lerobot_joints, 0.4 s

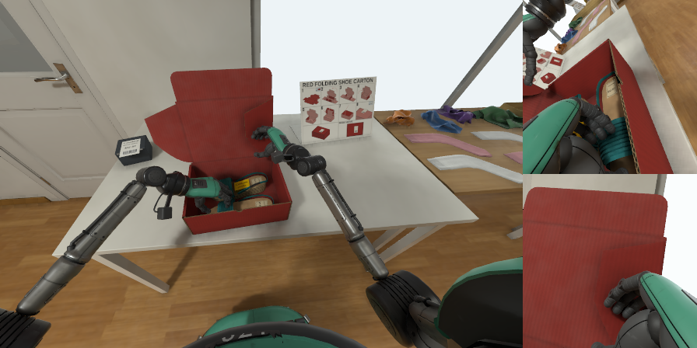R joints 17 15 -15 102 36 -30 13, 600 -73 977, 50 59 -63, 80 -4 60, 46, tips 15 16 124, 22 77 125, 4 77 126, -12 77 122, -27 80 109. L joints 28 33 -34 99 72 -69 -48, 451 77 853, 3 -12 -99, -20 97 -12, 46, tips 15 -16 124, 21 -78 125, 4 -77 125, -13 -78 122, -28 -80 109. Torso joints 297. Base. Head -9 43. Camera 111 -11 1353, 68 -11 -73, -15 -99 1
{"right_j1.pos": 16.5, "right_j2.pos": 14.5, "right_j3.pos": -14.7, "right_j4.pos": 101.9, "right_j5.pos": 36.0, "right_j6.pos": -29.6, "right_j7.pos": 12.9, "right_grip.pos": 48, "right_thumb_x.pos": 15.1, "right_thumb_y.pos": 16.1, "right_thumb_z.pos": 124.1, "right_index_x.pos": 21.5, "right_index_y.pos": 77.3, "right_index_z.pos": 125.0, "right_middle_x.pos": 3.9, "right_middle_y.pos": 77.0, "right_middle_z.pos": 125.6, "right_ring_x.pos": -12.2, "right_ring_y.pos": 77.5, "right_ring_z.pos": 121.6, "right_little_x.pos": -27.1, "right_little_y.pos": 80.0, "right_little_z.pos": 109.1, "left_j1.pos": 28.1, "left_j2.pos": 33.3, "left_j3.pos": -33.6, "left_j4.pos": 98.9, "left_j5.pos": 72.3, "left_j6.pos": -69.0, "left_j7.pos": -48.2, "left_grip.pos": 48, "left_thumb_x.pos": 15.4, "left_thumb_y.pos": -16.3, "left_thumb_z.pos": 123.9, "left_index_x.pos": 21.1, "left_index_y.pos": -77.8, "left_index_z.pos": 125.4, "left_middle_x.pos": 4.2, "left_middle_y.pos": -77.1, "left_middle_z.pos": 125.2, "left_ring_x.pos": -12.9, "left_ring_y.pos": -78.2, "left_ring_z.pos": 121.7, "left_little_x.pos": -27.9, "left_little_y.pos": -80.1, "left_little_z.pos": 109.3, "t1.pos": 297.2, "forward.pos": 0.0, "left.pos": 0.0, "turn_left.pos": 0.0, "pan.pos": -8.8, "tilt.pos": 42.6}

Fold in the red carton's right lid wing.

{"right_j1.pos": 7.3, "right_j2.pos": 30.9, "right_j3.pos": -11.2, "right_j4.pos": 116.7, "right_j5.pos": 53.5, "right_j6.pos": -37.5, "right_j7.pos": 11.9, "right_grip.pos": 48, "right_thumb_x.pos": 14.5, "right_thumb_y.pos": 16.0, "right_thumb_z.pos": 124.4, "right_index_x.pos": 21.5, "right_index_y.pos": 77.3, "right_index_z.pos": 125.0, "right_middle_x.pos": 4.0, "right_middle_y.pos": 77.8, "right_middle_z.pos": 124.9, "right_ring_x.pos": -12.5, "right_ring_y.pos": 78.0, "right_ring_z.pos": 122.0, "right_little_x.pos": -27.1, "right_little_y.pos": 79.9, "right_little_z.pos": 109.1, "left_j1.pos": 28.5, "left_j2.pos": 32.8, "left_j3.pos": -34.7, "left_j4.pos": 97.8, "left_j5.pos": 70.9, "left_j6.pos": -69.3, "left_j7.pos": -47.9, "left_grip.pos": 51, "left_thumb_x.pos": 15.5, "left_thumb_y.pos": -16.1, "left_thumb_z.pos": 123.9, "left_index_x.pos": 21.8, "left_index_y.pos": -82.9, "left_index_z.pos": 126.3, "left_middle_x.pos": 4.2, "left_middle_y.pos": -77.2, "left_middle_z.pos": 125.2, "left_ring_x.pos": -12.9, "left_ring_y.pos": -78.1, "left_ring_z.pos": 121.6, "left_little_x.pos": -27.9, "left_little_y.pos": -80.0, "left_little_z.pos": 109.3, "t1.pos": 296.7, "forward.pos": 0.1, "left.pos": -0.1, "turn_left.pos": 0.0, "pan.pos": -8.7, "tilt.pos": 42.6}
